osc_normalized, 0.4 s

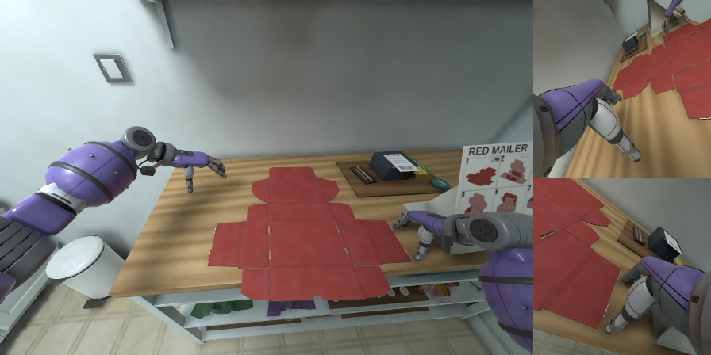R 414 -438 15, -2 -1 -100, 99 -10 -2, 88, tips 15 -5 125, 21 97 127, 4 99 125, -12 100 122. L 624 162 92, 7 -16 -99, -41 90 -17, 96, tips 15 12 123, 21 -106 124, 4 -106 125, -13 -107 122. Base. Head -4 40. Camera 161 -6 489, 76 -6 -64, -7 -100 0

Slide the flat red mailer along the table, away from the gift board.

[0.000, 0.000, 0.000, 0.000, 0.000, 0.000, -0.91, 0.000, 0.000, 0.000, -0.002, 0.018, -0.017, 0.000, 0.000, 0.000, 0.000, 0.000, 0.000, 0.000, 0.000, 0.000, 0.000, 0.000, 0.000, -1.00, 0.000, 0.000, 0.000, 0.000, 0.000, 0.000, 0.000, 0.000, 0.000, 0.000, 0.000, 0.000, 0.000, 0.000, 0.000, 0.000, 0.000]
